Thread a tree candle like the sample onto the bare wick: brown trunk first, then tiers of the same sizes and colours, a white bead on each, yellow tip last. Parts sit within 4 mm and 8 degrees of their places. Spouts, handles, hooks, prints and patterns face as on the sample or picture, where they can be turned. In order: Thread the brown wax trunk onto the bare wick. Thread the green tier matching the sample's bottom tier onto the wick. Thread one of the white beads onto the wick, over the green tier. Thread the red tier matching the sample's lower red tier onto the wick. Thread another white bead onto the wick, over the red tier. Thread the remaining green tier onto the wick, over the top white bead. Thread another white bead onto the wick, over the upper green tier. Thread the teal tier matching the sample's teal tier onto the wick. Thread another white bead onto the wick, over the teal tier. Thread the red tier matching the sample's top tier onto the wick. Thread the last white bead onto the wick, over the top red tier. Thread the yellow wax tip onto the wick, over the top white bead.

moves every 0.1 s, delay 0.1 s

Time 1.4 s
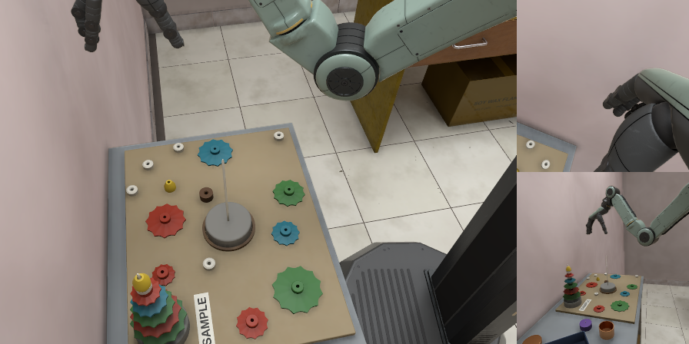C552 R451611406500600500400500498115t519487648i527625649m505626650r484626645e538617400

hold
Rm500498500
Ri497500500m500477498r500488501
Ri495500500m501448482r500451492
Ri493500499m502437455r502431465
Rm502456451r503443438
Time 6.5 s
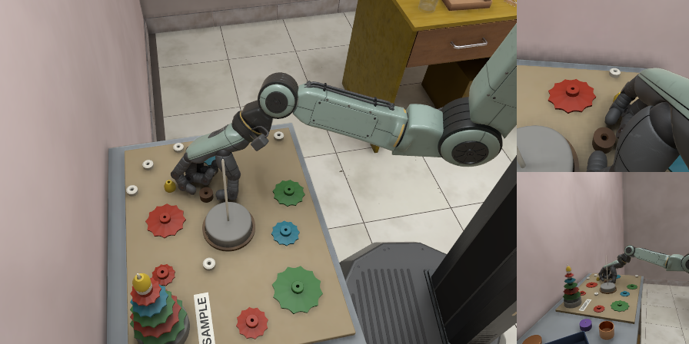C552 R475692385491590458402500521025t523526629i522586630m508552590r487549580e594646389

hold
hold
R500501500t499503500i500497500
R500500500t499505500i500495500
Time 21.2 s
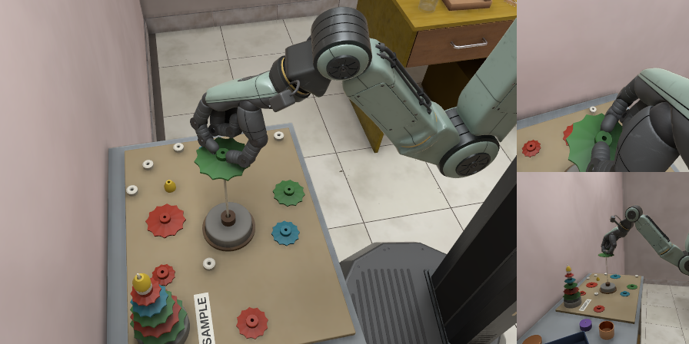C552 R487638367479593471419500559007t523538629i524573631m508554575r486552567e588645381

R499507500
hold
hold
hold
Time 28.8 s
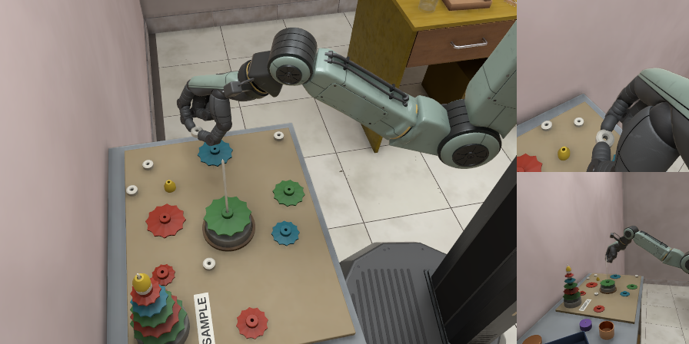C552 R473658397466590471433499574007t522537628i524572630m508554576r486551568e593646387

R522463468499494499500
R521464466499494500500
R520467465500495500500
R516476464500495499500
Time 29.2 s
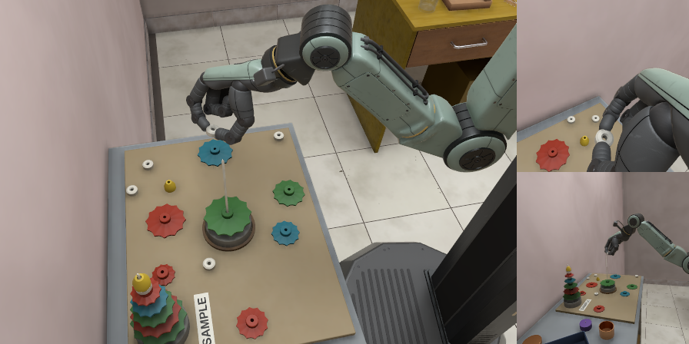C552 R483642383468589468427499569006t522537628i526571631m508554576r486551568e593646385

R510486463499496499500
R504496470499497499500
R500503480
R499504490
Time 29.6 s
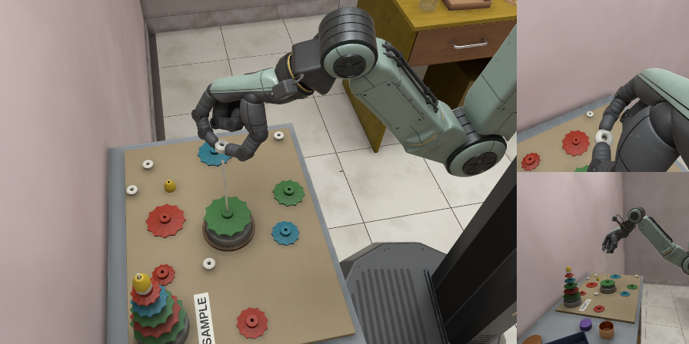C552 R487637369471590467424500565006t522537628i526571631m508554576r486551568e592646383

Rt503509496i500490494
Rt502505498i499494496r500501499
hold
Ri501494497
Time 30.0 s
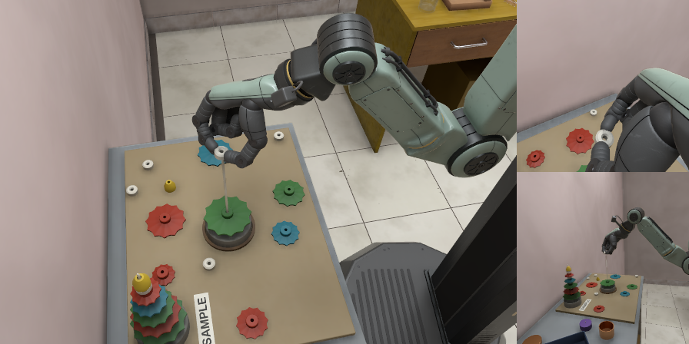C552 R486638367471590466424500565007t523537628i524572630m508554576r486552567e592646382

R500503500
R501506500
R501508500
R501508500
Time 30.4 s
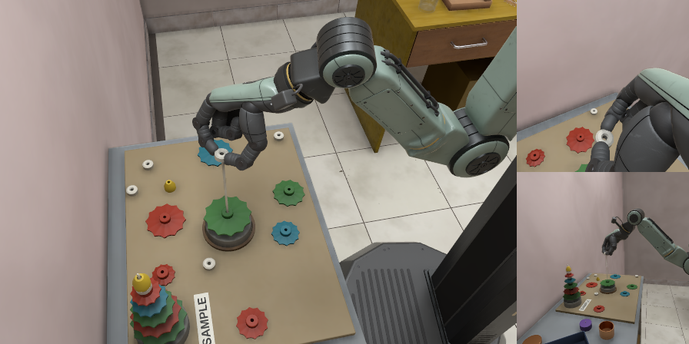C552 R487640367471589466424500565007t523537628i524572630m508554576r486552567e593646382

R500506500
R500505500
R500503500
hold
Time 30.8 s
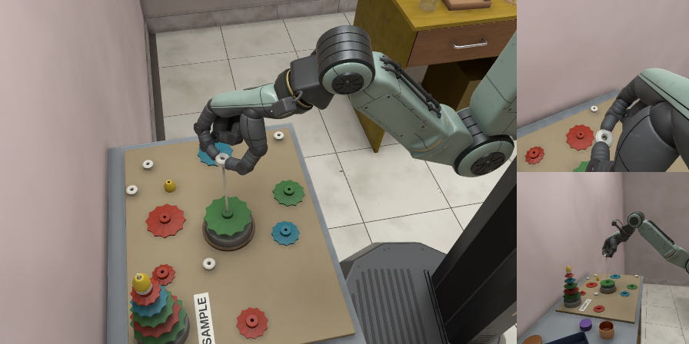C552 R487642367471589466424500565007t523537628i524572630m508554576r486552567e595646383

hold
R500510500
R500522500
R500533500
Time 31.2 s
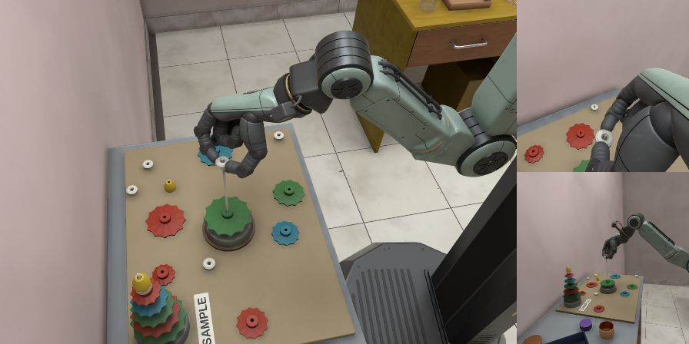C552 R487646367471590466424500565007t523537628i524572630m508554576r486552567e596646383

R500541500
R500546500t501506498i501493497r500499501
R500546500t500508497i501491496
R501541500t501509496i502490495
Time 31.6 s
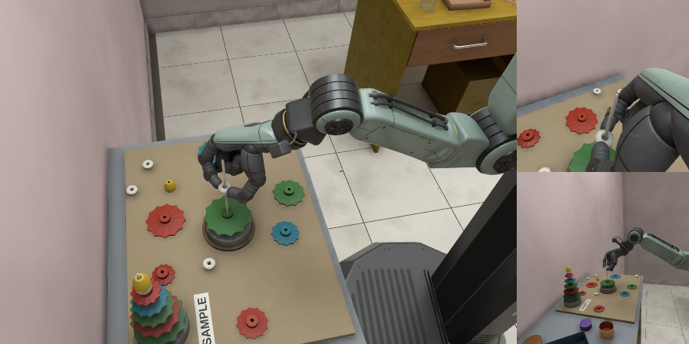C552 R486664367472590466424500565007t523537629i524572630m508554576r486552567e606647385

R501533500t501511495i502489494
R501524501t501512495i502488494
R500515501t501510496i502490495
R500507500t500503499i501497499
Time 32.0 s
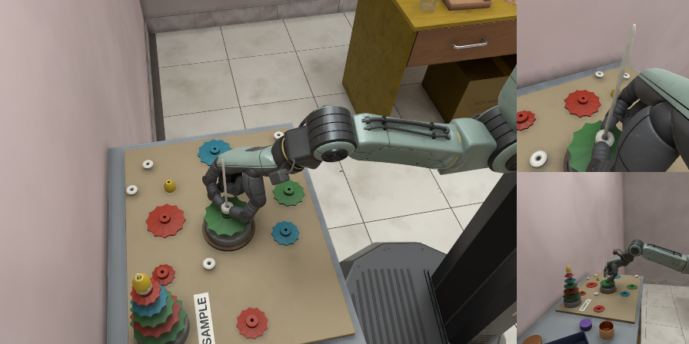C552 R487677367471589466424500565007t523537628i524572630m508554576r486551568e611647386

R500503500t500499500i501500500
Ri500501500
Rt500498500
R500500500i499501499
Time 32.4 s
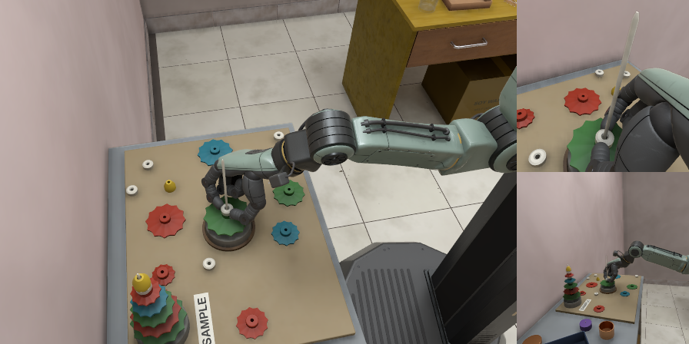C552 R487679367471589466424500565009t523536628i525573631m508554576r486551568e612647386

R500499500t500496500i499503499
Rt500493500i499509499m500499504r500499503
Rt500492501i499510500m500498508r500498507
R500499500t500496501m500498509r500497508
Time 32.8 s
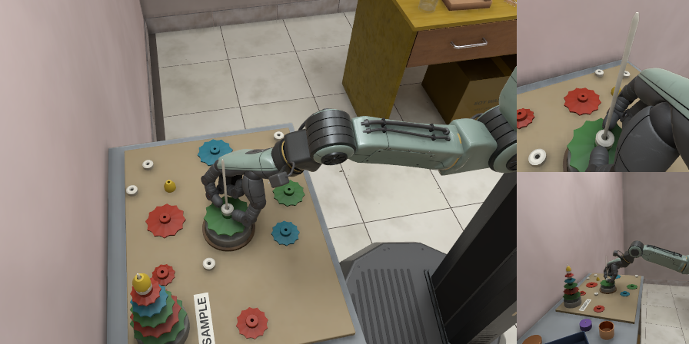C552 R487678367471589466424500565018t523530628i524580630m508553578r486551570e612647386

Rt499500500m500500507r500499506
R500499501m500500505r500499505
R503497505500498500500m500500504
R505494511500495500500r500500502
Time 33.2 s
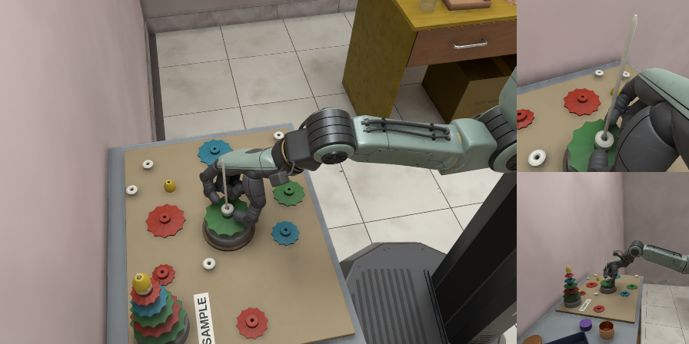C552 R487678367471589466423500564021t522528629i523584630m508552588r486548578e612647386

R502493516500491500500
R497492518500487500500
R490493517500485500500
R484495515499484500500
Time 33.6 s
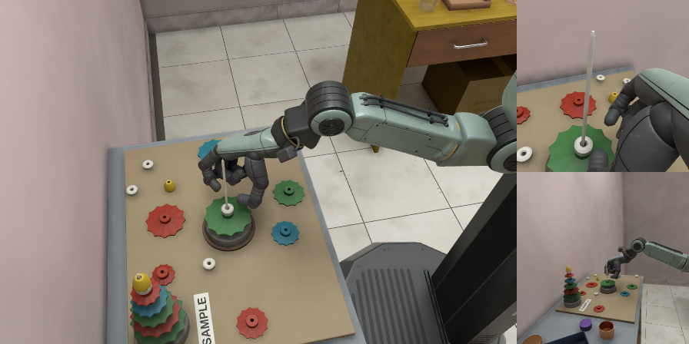C552 R487675374477589462414500551021t522528628i523584630m508552589r486548579e612647386

R480497512499484500500
R478499509500484501500
R474500506500484501500
R472502504499484500500
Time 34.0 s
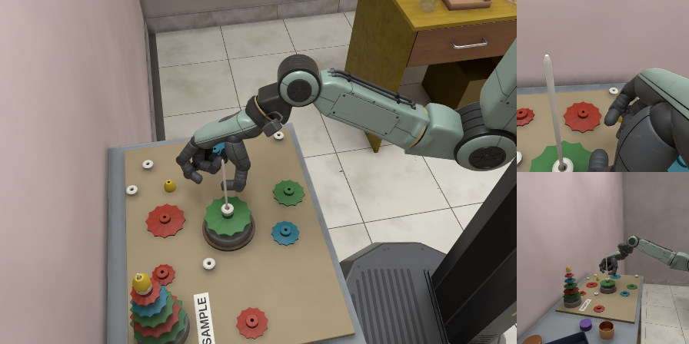C552 R478674379487589456404500528021t522528628i523584630m508552589r486548579e600647387

R469506502499484500500
R467509500500484500500
R467511499500485500500
R469513498500487501500
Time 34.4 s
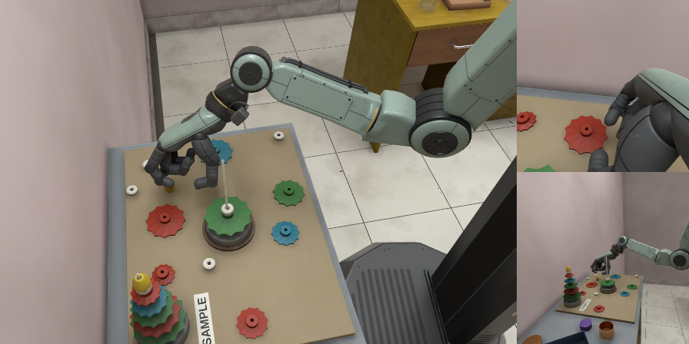C552 R465677379499588453400501503021t522528628i523584630m508552589r486548579e581643391

R476512498500491501500
R484510498500495500500
R492506498
hold
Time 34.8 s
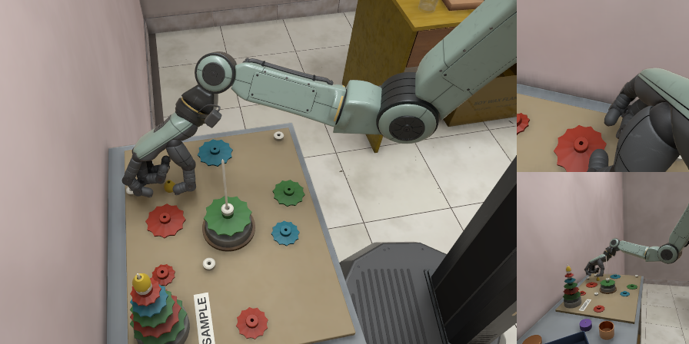C552 R455682378505588453401501490021t522528628i523584630m508552589r486548579e566637395

hold
hold
R500504496
R500508490
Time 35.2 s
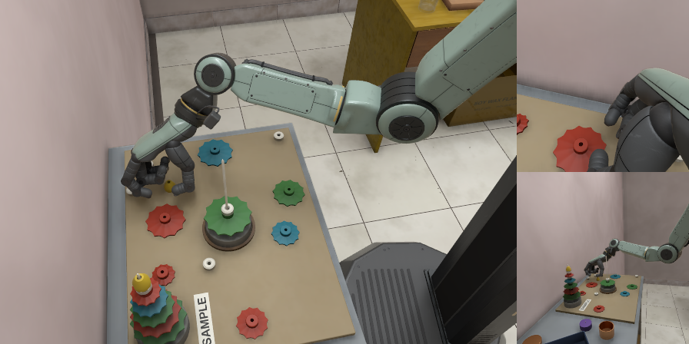C552 R455682378505588453400500490021t522528628i523584630m508552589r486548579e566637395

R501512486
R502515485
R502515488
R501513491500500501500t500502500i499499500
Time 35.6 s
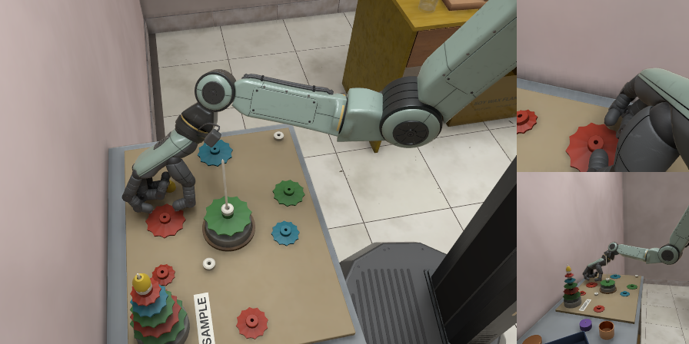C552 R456688372505588453400500490021t522528628i523584630m508552589r486548579e567638393

R500510495t500505500i500496500
R500507498i500496500
Ri500496500
R500501500i500496500
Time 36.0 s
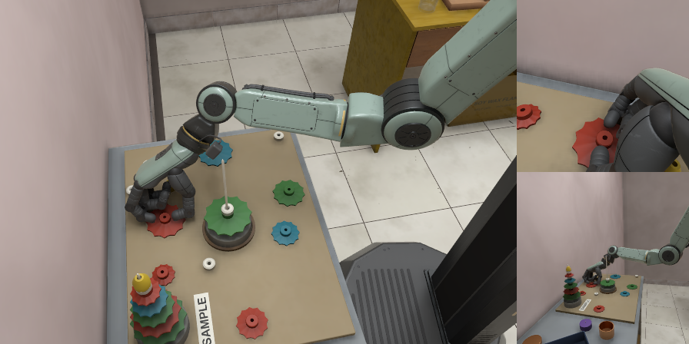C552 R456692370504588453400500490015t522533628i523581630m508552589r486548579e568638392

Rt500501500i500496500
Rt500502500i500496500
Rt500503500i501496500
Rt500503500i501496500
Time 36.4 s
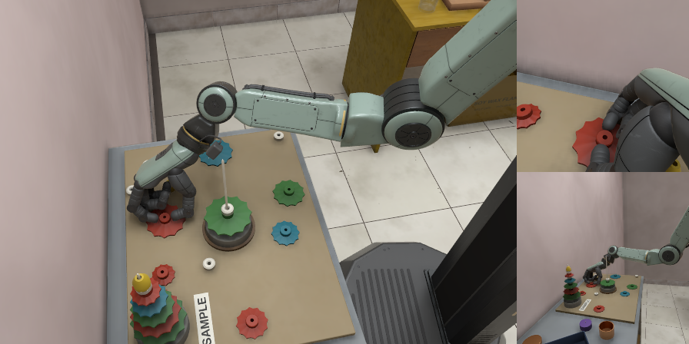C552 R456692370504588453400500490011t522534628i524576630m508552589r486548579e568638392

Rt500503501i501496501
Rt500503500i500501500
Rt500499500i500500499
Rt500504498i500494497m500500499r500500499
Rt501509496i502488495m500500496r500500496
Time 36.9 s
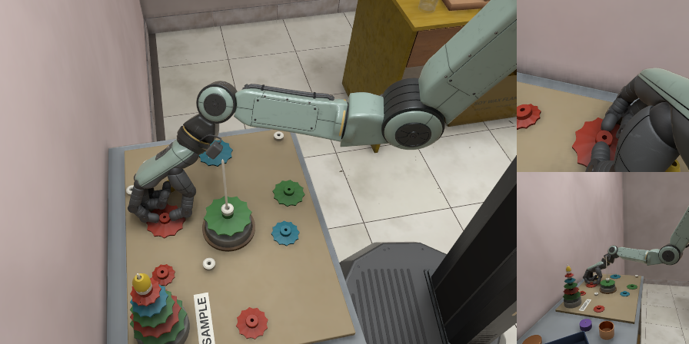C552 R456692370504588453400500490007t523537628i524575630m508552589r486548579e568638392

Rt501513495i503486494
R500499500m500500496r500500496
R500493501t501514494i502486493m500500496r500500497
R499484502t501512495i501488494m500500496r500500497
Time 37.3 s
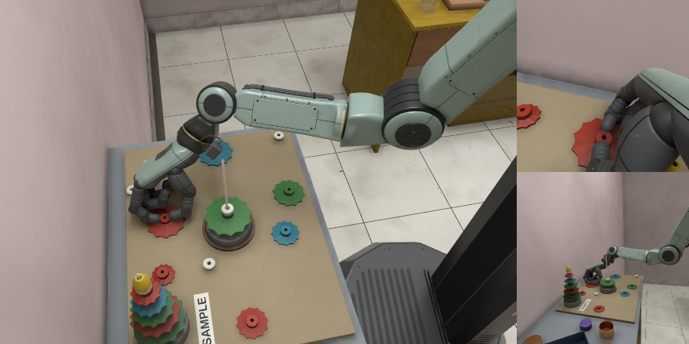C552 R456692370504588453400500490005t523538628i526572631m508552585r486549575e568638392

R499472505500501500500t501508497i500492496m500500496r500501497
R501460507500503500500t501506498i500494497m500500496r500501497
R507453507500504500500t501507497i500492496m500500496r500501497
R512450507500505500500t501509496i501491495m500501497r500501497
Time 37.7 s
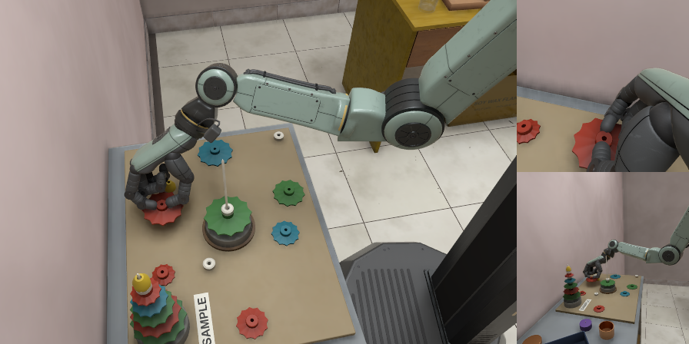C552 R455680372503588453400499493005t522538628i524572631m508552580r486549571e568639392

R515449507500506499500t502511495i502489494
R517449506499506499500t502512495i502488494m500502498r500501498
R519450504499507499500t502514494i503487493m500501499r500501499
R522452501500508499500t502514493i503486492
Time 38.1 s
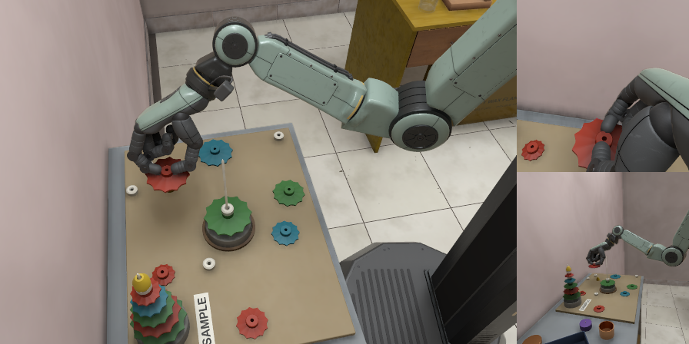C552 R462657375498588453400499502006t522538629i524572631m508553576r486551568e572640392

R528455495500509499500t502515493i503485492r500501500
R534461489500510499500
R537475483499510499500
R537490480499509500500
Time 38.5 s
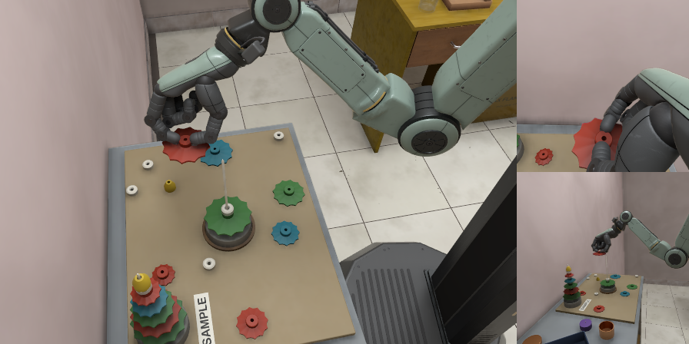C552 R474637374491589454401499517006t522538629i525572631m508554576r486552567e576642390

R530500483500506500500
R520505489500503499500
R509505495
R502502499t502514494i501487493
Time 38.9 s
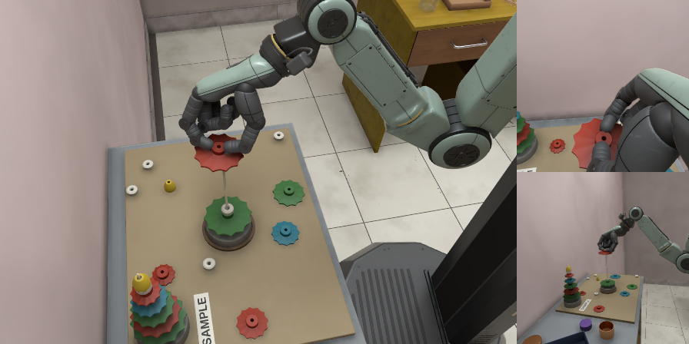C552 R487635367486588455404499528006t522538629i525572631m508554576r486552567e588645386

Rt502509496i501491495m500500499r500500499
Rt502507497i501493497
hold
R500503500
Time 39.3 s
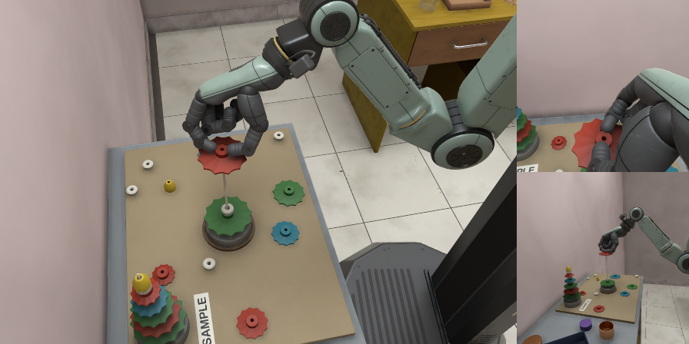C552 R487636367487588455404500527006t523538629i525572631m508554575r486552567e589645386

R499507500m500500501r500500501
R499508500
R499507500
R500507500
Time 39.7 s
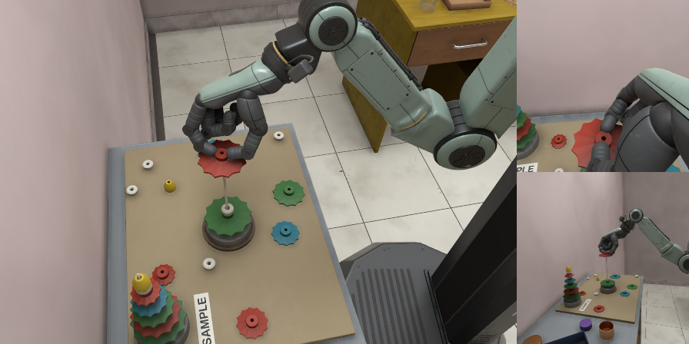C552 R487638367487588455404500527006t523538629i525572631m508554576r486552567e590645386

R500506500500501500500
R500504500
hold
hold
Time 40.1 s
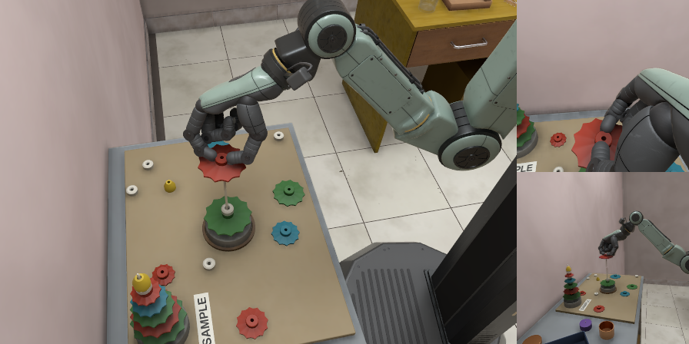C552 R487641367487588455404500528006t523538629i525572631m508554576r486552568e592646386

hold
R500509500
R500519500500501500500
R501530500500502500500
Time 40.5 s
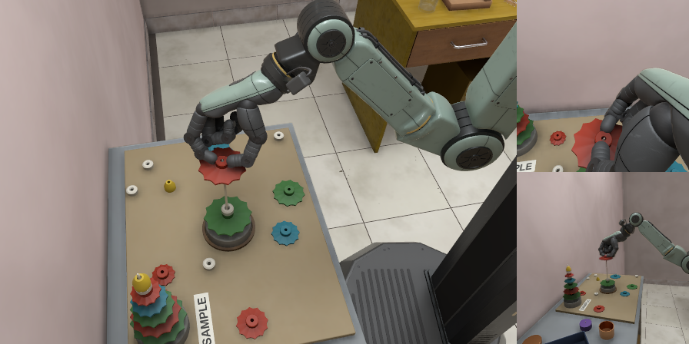C552 R487644367487588455404500528006t523538629i525572631m508554576r486552568e593646386

R501538500500503500500
R500542500500504500500t501508497i501492496
R500542500500504501500t501510496i501490495
R501537500t501511495i502489494
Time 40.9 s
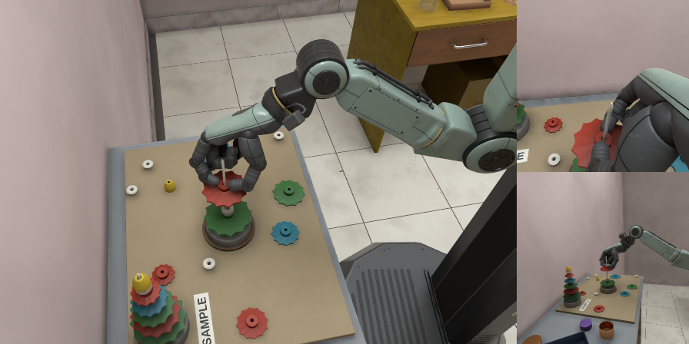C552 R487661367485588456405501533006t523538629i524572631m508554576r486552568e602647386

R501530500t501513494i502488493
R500521500500501500500t502514494i503486493
R500513500t501511495i502489494
R500507500t501504498i501496498
